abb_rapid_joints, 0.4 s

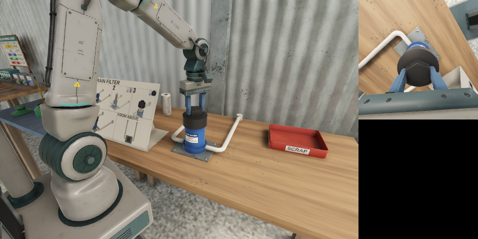R joints -12 13 -15 112 5 55 101, 489 0 184, -1 1 -100, -96 27 1, 49. Torso joints 465. Base. Camera 16 -425 457, 60 66 -44, 72 -69 -4
MoveAbsJ [-12.4,13.3,-14.8,112.1,5.1,55.4,100.5], vmax, fine, tool0;
g_MoveTo 49.0;
Set_torso [465.4];
Set_base [0.0,0.0,0.0];

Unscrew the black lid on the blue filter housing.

MoveAbsJ [-6.2,12.6,-7.6,112.3,2.8,55.0,50.4], vmax, fine, tool0;
g_MoveTo 39.9;
